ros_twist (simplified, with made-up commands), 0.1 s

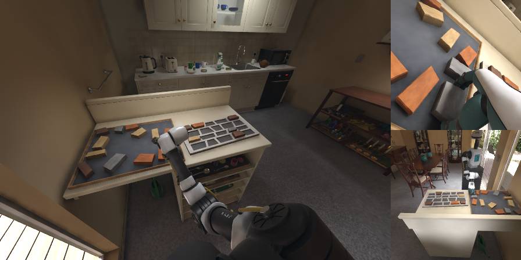R 561 -290 910, 0 1 -100, 94 -33 -1, 67, tips 15 6 125, 23 87 126, 6 89 125, -9 40 64, -21 39 57. Base. Head -38 36. Camera 79 -57 1463, 62 -50 -61, -61 -79 2

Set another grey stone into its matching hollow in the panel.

twist: {linear: {x: 0.000, y: 0.000, z: 0.061}, angular: {x: 0.00, y: 0.00, z: 0.00}}
gripper: {position: 0.052}
thumb: {thumb_x: 0.000, thumb_y: 0.000, thumb_z: 0.000}
index: {index_x: 0.000, index_y: -0.016, index_z: -0.005}
middle: {middle_x: 0.002, middle_y: -0.014, middle_z: -0.005}
ring: {ring_x: 0.000, ring_y: 0.000, ring_z: -0.013}
little: {little_x: 0.000, little_y: 0.000, little_z: 0.000}
cmd_vel: {linear: {x: 0.000, y: 0.000}, angular: {z: 0.00}}
head: {pan: 0.00, tilt: 0.00}
